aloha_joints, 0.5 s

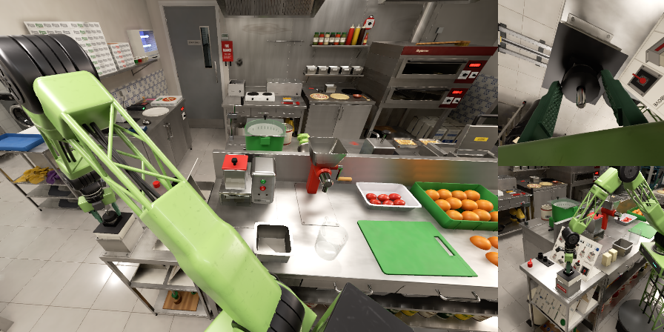R joints -13 42 107 0 31 25, 816 171 188, 0 0 -100, -22 -98 0, 59. Torso joints 816. Camera 0 131 871, 55 -58 -60, -73 -69 0
[-0.221, 0.732, 1.862, 0.005, 0.545, 0.439, 0.56, 0.816]

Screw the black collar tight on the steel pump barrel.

[-0.221, 0.732, 1.861, 0.008, 0.549, -0.390, 0.56, 0.816]
